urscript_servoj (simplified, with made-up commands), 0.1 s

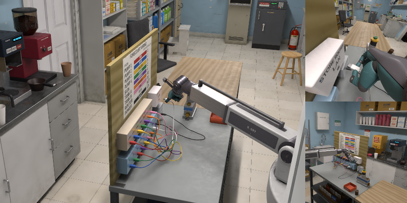R joints 34 97 214 -24 -59 82, 719 -502 181, 50 -4 -86, -16 -99 -4, 0, tips 19 35 104, 19 58 103, 7 33 70, -8 29 63, -17 31 56. Torso joints 628. Base. Camera 292 1409 1028, 24 -89 -40, -96 -27 2
servoj([0.5859, 1.6912, 0.214, -0.4256, -1.0336, 1.4301])
rq_move(255)
set_thumb([0.019, 0.035, 0.104])
set_index([0.019, 0.058, 0.103])
set_middle([0.007, 0.033, 0.070])
set_ring([-0.008, 0.029, 0.063])
set_little([-0.017, 0.031, 0.056])
set_torso([0.628])
set_base([0.000, 0.000, 0.0000])

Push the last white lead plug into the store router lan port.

servoj([0.6095, 1.6937, 0.212, -0.2962, -0.9913, 1.2466])
set_thumb([0.020, 0.053, 0.091])
set_index([0.023, 0.042, 0.092])
set_middle([0.007, 0.032, 0.070])
set_little([-0.016, 0.031, 0.057])
set_base([0.000, 0.000, 0.0001])
